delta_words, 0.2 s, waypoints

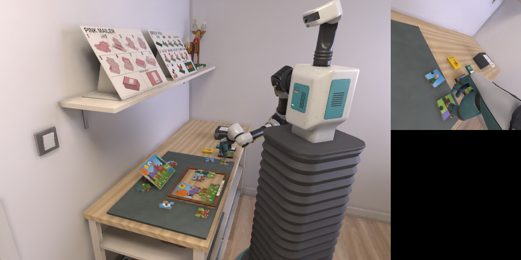R 183 671 1336, -1 100 0, -25 -1 97, 21, tips 15 29 124, 24 65 125, 6 65 125, -10 40 66, -22 39 59. Base. Camera 742, 0 36 93, 100 -1 0

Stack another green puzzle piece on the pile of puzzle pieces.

R right 10 down 14 away 1 tipaway 0 close 1t500500500i500500500m500501500l500500500 B500500500
